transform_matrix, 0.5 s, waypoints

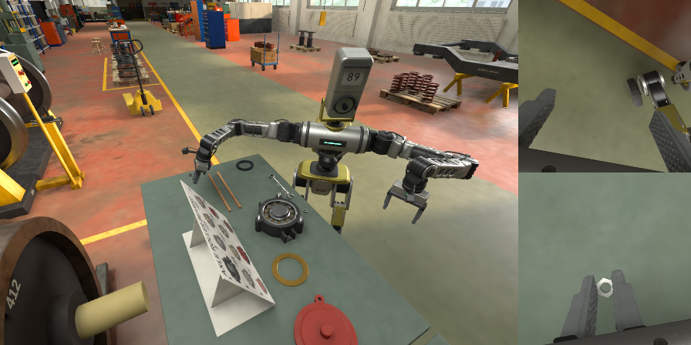R 300 -617 75, 20 -36 -91, -87 -49 0, 16. L 360 271 124, 0 -1 -100, -53 -85 0, 96. Base. Camera 1127 -95 774, -79 -19 -58, -24 97 0
right matrix: 0.445 -0.873 0.197 0.300 -0.794 -0.487 -0.363 -0.617 0.413 0.005 -0.911 0.075; gripper: 0.016
left matrix: 0.846 -0.533 0.000 0.360 -0.533 -0.846 -0.005 0.271 0.003 0.005 -1.000 0.124; gripper: 0.096
base: 0.000 0.000 0.000

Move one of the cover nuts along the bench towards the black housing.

right matrix: 0.479 -0.851 0.214 0.304 -0.781 -0.525 -0.340 -0.590 0.402 -0.005 -0.916 0.023; gripper: 0.013
left matrix: 0.842 -0.539 0.003 0.360 -0.539 -0.842 -0.008 0.271 0.007 0.006 -1.000 0.124; gripper: 0.097
base: 0.000 0.000 0.001
